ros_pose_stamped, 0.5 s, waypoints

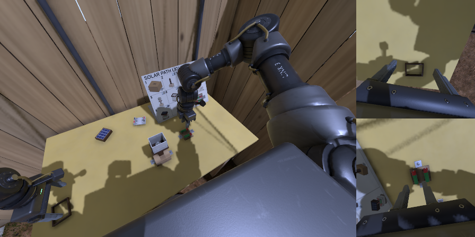R 478 -227 88, 0 0 -100, -100 -10 0, 34. L 336 346 102, 0 -1 -100, -100 -3 0, 95. Base. Camera 121 -27 622, 58 -26 -77, -40 -92 0
right_pose: {position: {x: 0.4777, y: -0.2265, z: 0.0875}, orientation: {x: 0.740, y: -0.672, z: -0.001, w: 0.000}}
right_gripper: {position: 0.0337}
left_pose: {position: {x: 0.3360, y: 0.3465, z: 0.1015}, orientation: {x: 0.717, y: -0.697, z: 0.003, w: 0.004}}
left_gripper: {position: 0.0947}
base: {forward: 0.0000, left: 0.0000, turn_left: 0.000}

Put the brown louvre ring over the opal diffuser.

right_pose: {position: {x: 0.4772, y: -0.2291, z: 0.0870}, orientation: {x: 0.740, y: -0.672, z: -0.001, w: -0.001}}
left_pose: {position: {x: 0.3287, y: 0.4021, z: 0.0736}, orientation: {x: 0.781, y: -0.624, z: 0.002, w: -0.002}}
base: {forward: -0.0001, left: 0.0000, turn_left: 0.000}
